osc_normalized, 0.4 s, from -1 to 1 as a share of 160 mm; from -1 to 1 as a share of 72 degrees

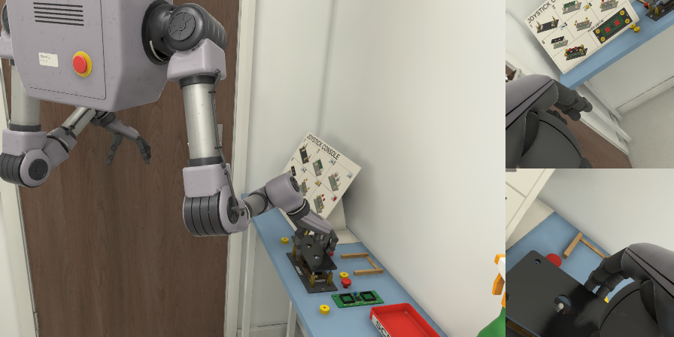R 332 -441 871, 1 -2 -100, 60 -80 2, 67, tips 15 5 124, 24 87 126, 5 87 125, -12 42 56, -28 40 51. L 320 190 1019, 0 0 -100, -70 72 0, 96, tips 15 12 123, 26 -105 124, 5 -106 125, -16 -106 122, -40 -102 103. Base. Camera -721 -684 1484, 87 37 -34, 41 -91 6

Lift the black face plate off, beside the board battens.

[0.001, 0.001, 0.062, 0.007, -0.001, -0.001, -0.09, 0.000, 0.000, 0.000, 0.000, 0.000, 0.000, 0.000, 0.000, 0.000, 0.000, 0.000, 0.000, 0.000, 0.000, 0.000, 0.000, 0.000, 0.000, 0.000, 0.000, 0.000, -1.00, 0.000, 0.000, 0.000, 0.000, 0.000, 0.000, 0.000, 0.000, 0.000, 0.000, 0.000, 0.000, 0.000, 0.000, 0.000, 0.000, 0.000, 0.000]
